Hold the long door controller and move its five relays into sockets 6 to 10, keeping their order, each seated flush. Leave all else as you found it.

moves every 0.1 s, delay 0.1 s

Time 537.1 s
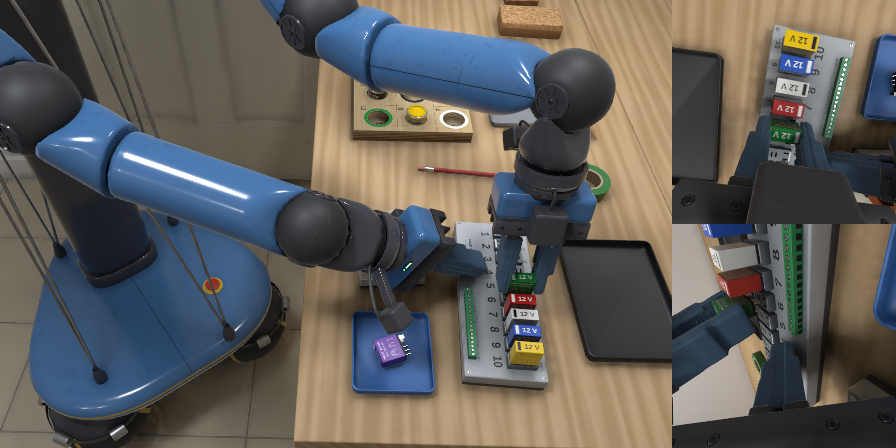C550 R545647357586549517452587493000e422603373 L553643346498597474400500508028e496599413

hold
hold
L503506498
L503508498501499501500
L503510498
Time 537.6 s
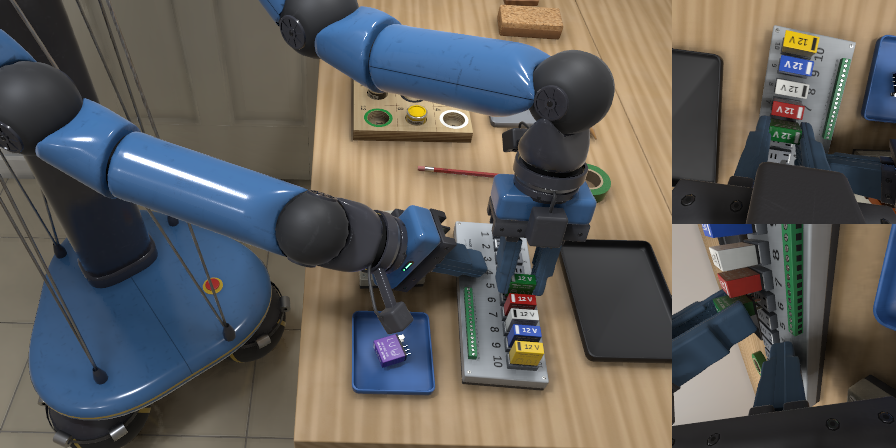C550 R545647357586549517452587493000e422603373 L553643346498597474400500508028e496599413

L503510498
L503510498
hold
hold
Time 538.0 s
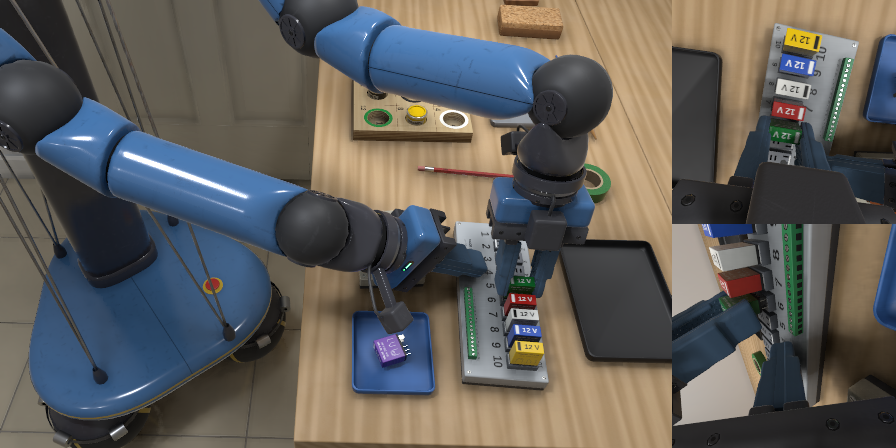C550 R545647357586549517452587493000e422602373 L553644346498597474400500508028e496599413

L503514498
L503518499
L503520499
L503520499
L503511498
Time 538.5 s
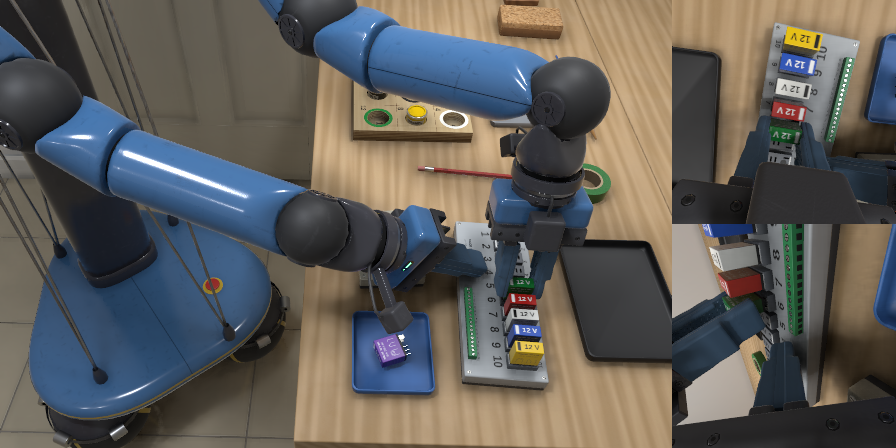C550 R545647357586549517452587493000e422602373 L553645346498596473400500508028e496600413

L503503498
L503501498
hold
hold
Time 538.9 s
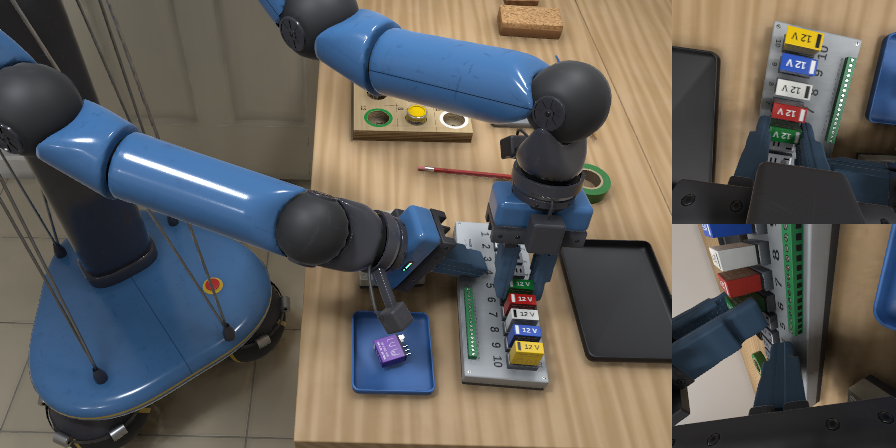C550 R545647357586549517452587493000e421603373 L553645346498597475400500508028e496600413

L503502498500500501510
L503503498500500501512
hold
hold
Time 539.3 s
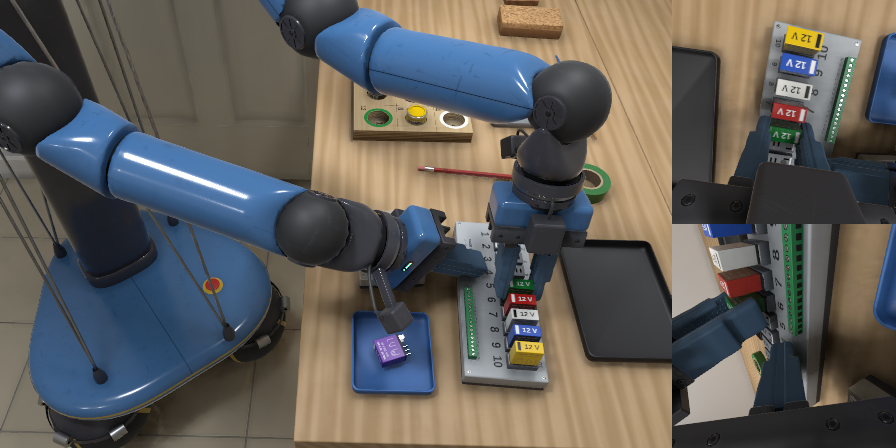C550 R545647357586549517452587493000e421603373 L553645346498597474400500508032e496600413

hold
hold
L503499498499500500500
R494527502 L503491498498500500500
R497513501 L504479500496500501500
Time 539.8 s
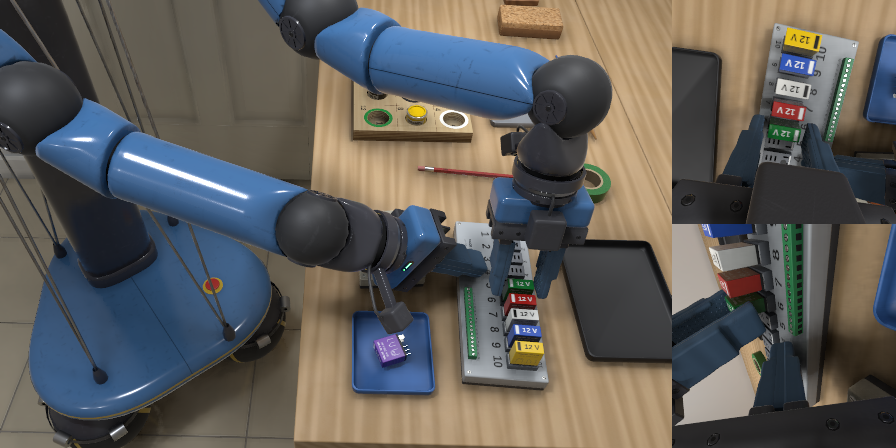C550 R545647357586549517452587493000e421603373 L553644346498596473400500508040e496600413

R501498500 L506469502495500501530
R501490500 L508464508494500501500
R500481500501500502540 L508462513493500501500
R493470502500500500540 L508466517494500501500
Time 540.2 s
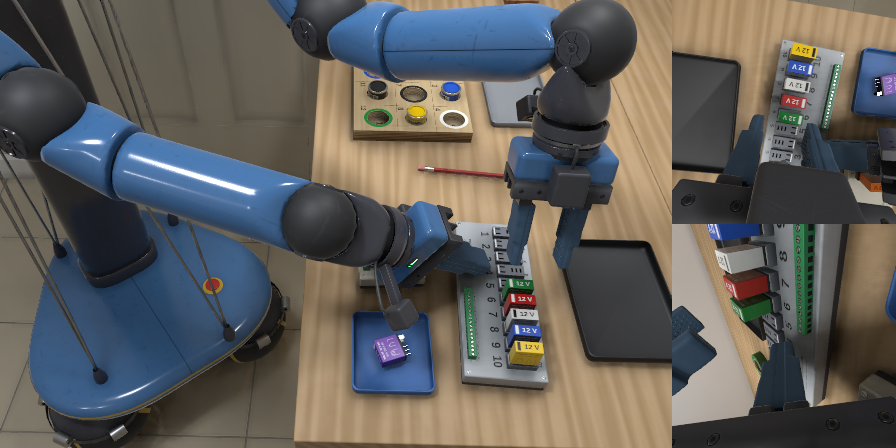C550 R545645357583553518447585495000e421604373 L556630348497594465400499508047e498600416

R486462503500500500540 L508473517495500501500
R480466504500500500540 L507482513496500500500
R477474503500500500540 L505491507
R481484502501500500532 L502497503
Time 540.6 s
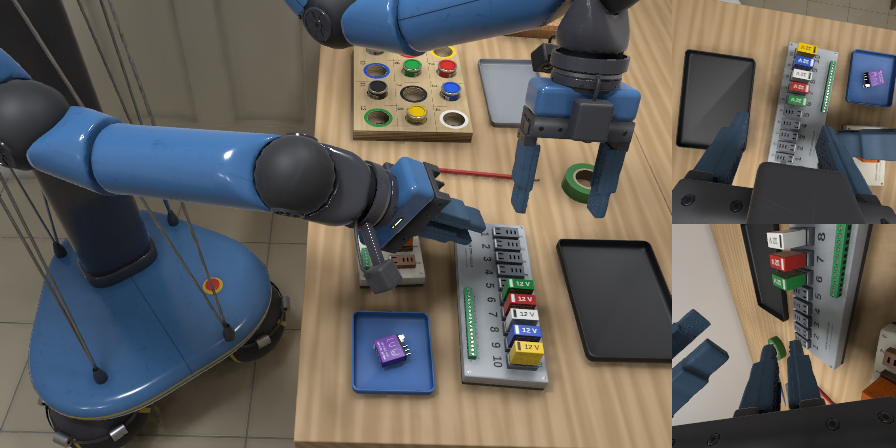C550 R538630359583553517447585494021e416609375 L559619354497591459400500507070e501599420

R488490501
R494496501500499500500
hold
hold
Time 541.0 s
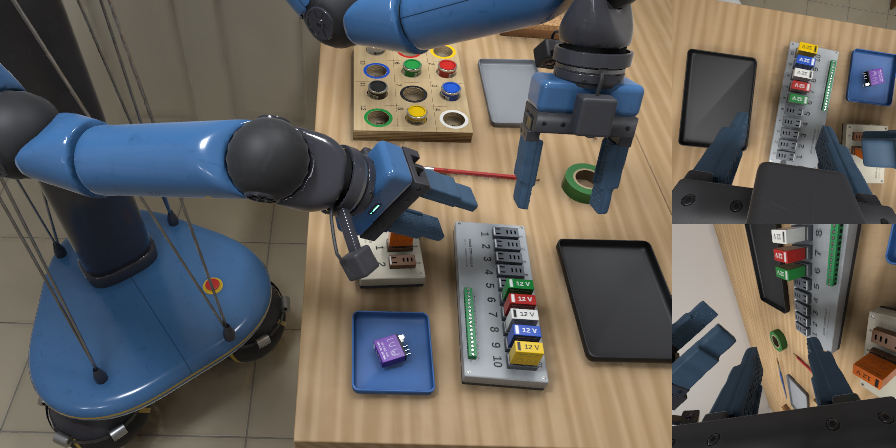C550 R534626359583553518447585494045e412613376 L559618355497591459400500507070e502599420

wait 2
L499500500
L498498501
L497497502
hold
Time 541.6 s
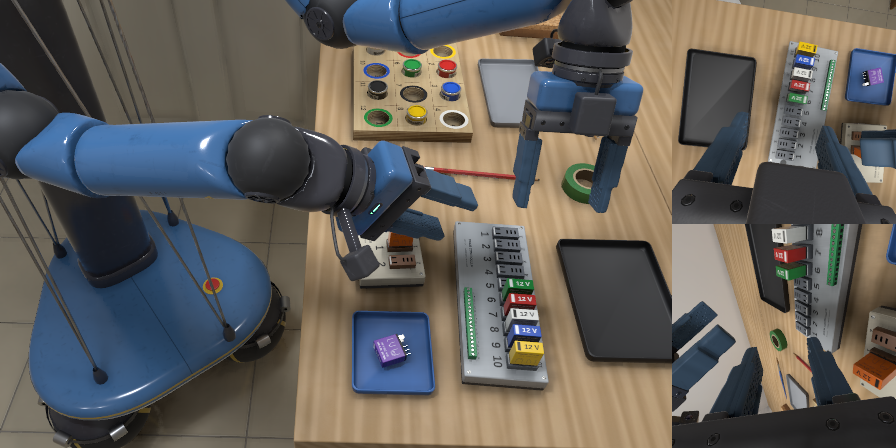C550 R534626359583553518448585494045e412613376 L559618355497591459400500507070e502599420

L499500501
hold
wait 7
L500500500499500500500
hold
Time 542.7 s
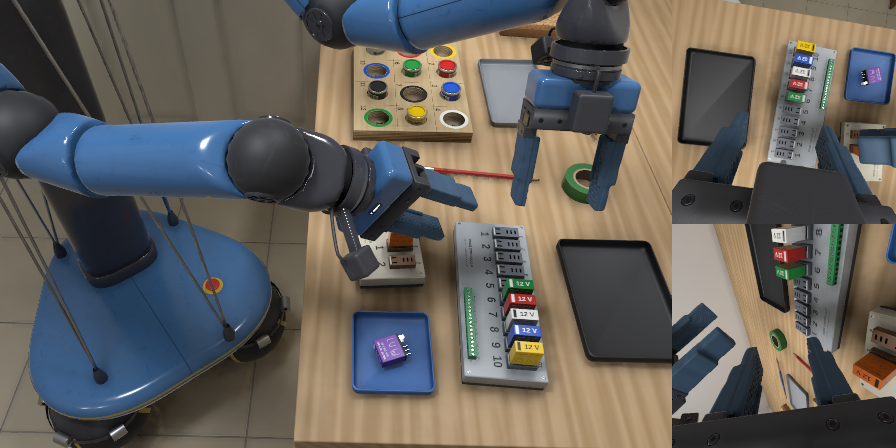C550 R534626359583553518448585494045e412613376 L558618355497591459400500507070e502600420

hold
hold
hold
hold
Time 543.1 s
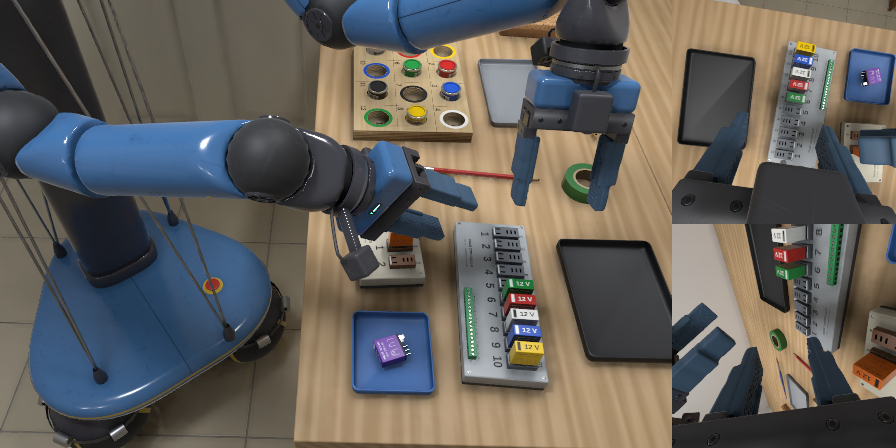C550 R534626359583553518448585494045e412613376 L559618355497591458400500507070e501600421

done
